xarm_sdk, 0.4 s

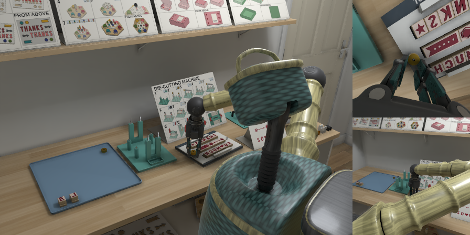R 597 -427 49, 0 0 -100, -81 -59 -1, 26. Camera -225 672 914, 58 -68 -45, -75 -66 3
arm.set_servo_cartesian([596.6, -427.3, 48.7, -179.6, 0.0, -54.0])
arm.set_gripper_position(194)

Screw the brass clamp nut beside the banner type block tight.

arm.set_servo_cartesian([608.9, -424.4, 49.2, -179.7, 0.1, -91.9])
arm.set_gripper_position(171)
